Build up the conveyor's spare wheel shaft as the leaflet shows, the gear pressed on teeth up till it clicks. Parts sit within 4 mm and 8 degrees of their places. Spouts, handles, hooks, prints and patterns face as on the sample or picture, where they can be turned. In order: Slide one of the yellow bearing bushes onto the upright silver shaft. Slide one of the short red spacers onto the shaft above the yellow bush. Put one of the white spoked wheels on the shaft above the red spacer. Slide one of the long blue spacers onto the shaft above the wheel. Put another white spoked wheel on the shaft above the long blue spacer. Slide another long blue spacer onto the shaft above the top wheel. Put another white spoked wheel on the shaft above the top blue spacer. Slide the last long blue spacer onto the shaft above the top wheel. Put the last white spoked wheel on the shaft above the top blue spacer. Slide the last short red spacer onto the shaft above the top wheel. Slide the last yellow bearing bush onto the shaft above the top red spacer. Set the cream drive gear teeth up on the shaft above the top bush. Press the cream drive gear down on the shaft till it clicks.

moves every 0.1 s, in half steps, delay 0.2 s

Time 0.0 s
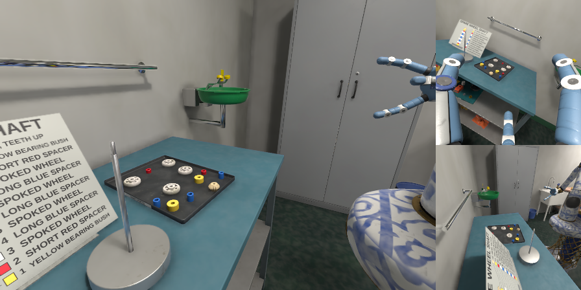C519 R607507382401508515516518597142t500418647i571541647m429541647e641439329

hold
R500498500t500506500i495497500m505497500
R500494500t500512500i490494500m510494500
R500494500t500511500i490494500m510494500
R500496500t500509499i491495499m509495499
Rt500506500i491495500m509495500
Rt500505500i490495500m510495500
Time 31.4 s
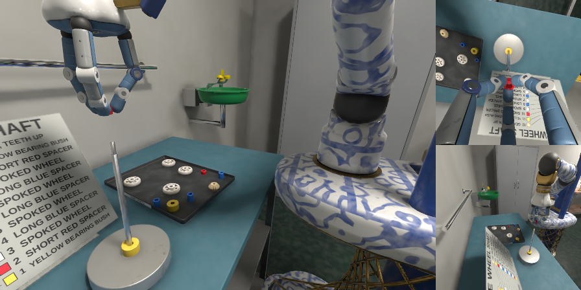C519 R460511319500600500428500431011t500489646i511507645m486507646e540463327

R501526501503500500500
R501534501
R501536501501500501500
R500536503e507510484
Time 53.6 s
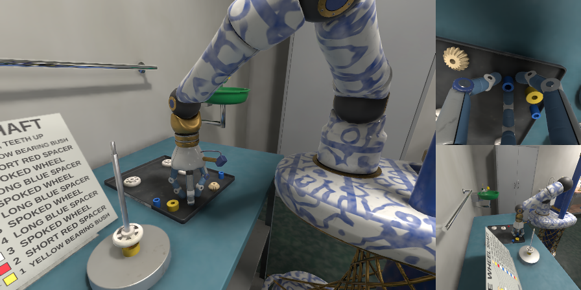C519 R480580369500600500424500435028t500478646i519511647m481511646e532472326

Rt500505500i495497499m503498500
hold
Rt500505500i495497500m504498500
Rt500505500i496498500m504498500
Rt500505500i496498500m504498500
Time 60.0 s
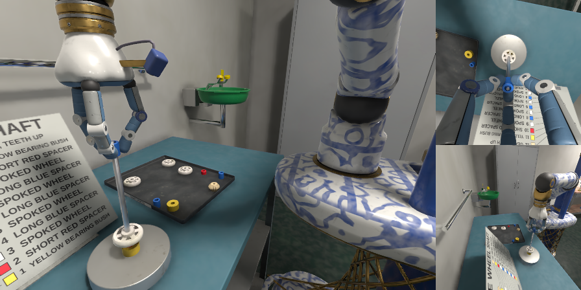C519 R460527320501600500428501431011t500486646i512506646m487507645e540469321

R501512501497500503500t500513493i488490492m512491493
R501524501493500507500t500510495i492492495m508493496
R504528501487500513500t500509496i494493496m506495497
R504526501482500518500t500507496i495494497m505496497
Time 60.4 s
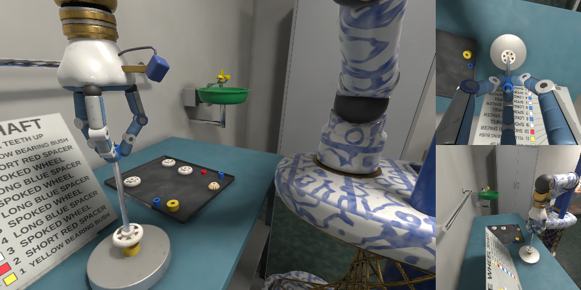C519 R460529320499600499428498431012t500486646i512506646m487507646e541469321

R504528501479500524500t500507497i496495498m504497498e544472496
R504532501476498527500t500506497i497496498m503497498e542470500
R506532500474498525500t500505498
R504532501474500525500i497497498
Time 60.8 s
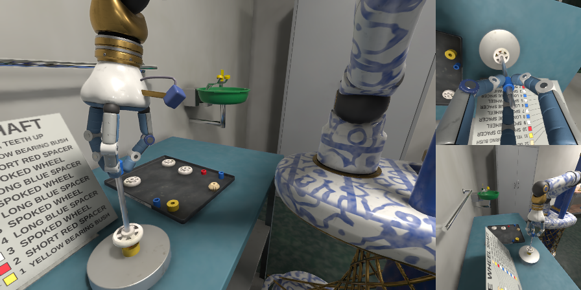C519 R460535320484598485430478433013t500486646i513506647m486507646e548464320

R503534500474500528500i497500499m504498498
R503536500476500527500t500504499
R501550499484500515500t500503499i498501499e491498508
R499568496493500507500e476520490
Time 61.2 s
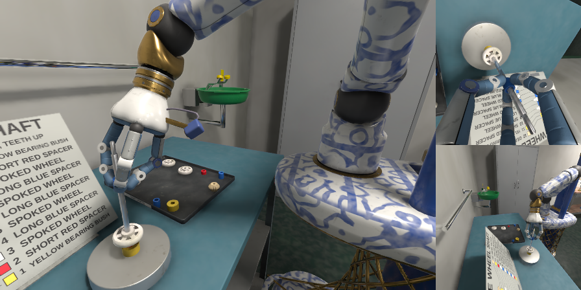C519 R460542320466588467437452439013t500487645i512505646m484507647e554456324

R497572494e472530486
R497564497499500501500t500502500i499500500m505499499e473530487
R499548496t500501500m502500500e479524487
R499528496t500499500i501500500m499500500
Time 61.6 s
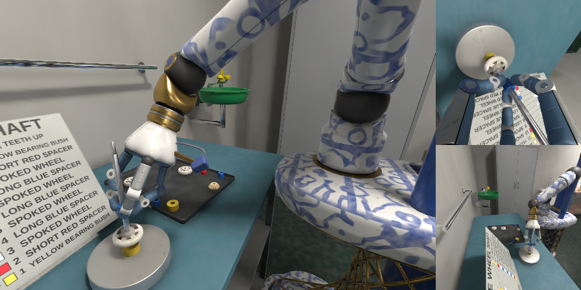C519 R461555321461584463439446442014t500487645i512506646m483507647e551458324

Ri501501500m499501500
Rt500498500i502501500m498501500
R497496497t500498500i503502500
Rt500497500m498501500
